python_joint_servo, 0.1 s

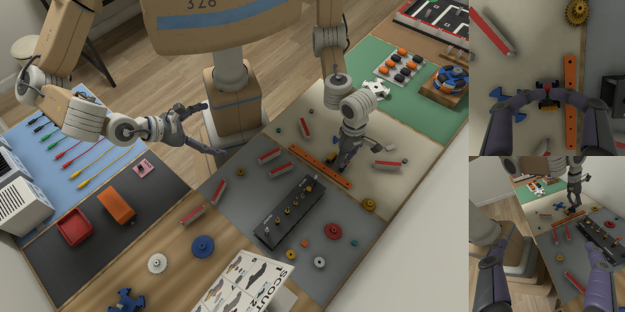R joints 38 45 -42 106 -72 16 136, 304 -117 240, -15 82 -55, 98 8 -15, 126, tips 0 -74 146, 0 74 147. L joints 14 3 -19 85 35 -91 102, 406 262 43, 13 7 -99, 49 -87 0, 4, tips 0 11 130, 0 -9 131. Torso joints 634. Base. Camera 782 -134 865, -52 7 -85, 26 96 -8
right.servo_j([0.671, 0.783, -0.729, 1.853, -1.265, 0.274, 2.369])
right.gripper.move(0.126)
right.move_thumb(0.000, -0.074, 0.146)
right.move_index(0.000, 0.074, 0.147)
left.servo_j([0.240, 0.050, -0.328, 1.481, 0.614, -1.593, 1.785])
left.gripper.move(0.004)
left.move_thumb(0.000, 0.011, 0.130)
left.move_index(0.000, -0.009, 0.131)
torso.move(0.634)
base.move(0.000, 0.000, 0.000)

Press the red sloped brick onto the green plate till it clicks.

right.servo_j([0.670, 0.783, -0.729, 1.855, -1.265, 0.274, 2.369])
left.servo_j([0.317, 0.003, -0.215, 1.364, 0.565, -1.675, 1.724])
left.gripper.move(0.000)
left.move_thumb(0.000, 0.007, 0.130)
left.move_index(0.000, -0.004, 0.131)
